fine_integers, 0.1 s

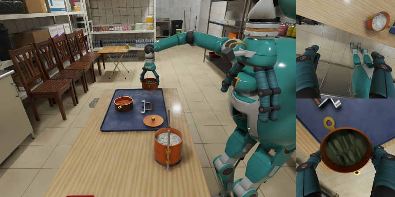R 442 -558 115, 1 0 -100, 71 -70 1, 113, tips 0 -65 146, 12 65 147, -12 65 147. L 424 291 388, 0 0 -100, -1 -100 0, 126, tips 0 75 145, 12 -74 147, -12 -74 147. Base. Camera 740 603 593, -21 -86 -46, -97 25 -3
44201,-55837,11490,28889,12151,199,11257,0,-6464,14634,1151,6484,14725,-1152,6521,14738,42394,29104,38777,31378,-121,-23,12610,0,7514,14544,1152,-7403,14656,-1151,-7403,14656,0,0,0

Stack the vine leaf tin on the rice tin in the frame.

44396,-53904,15390,28904,12161,187,9764,0,-4137,14843,1152,4627,15023,-1152,4664,15049,42371,29128,38759,31373,-124,-24,12610,0,7514,14544,1152,-7403,14656,-1151,-7403,14656,-7,2,0
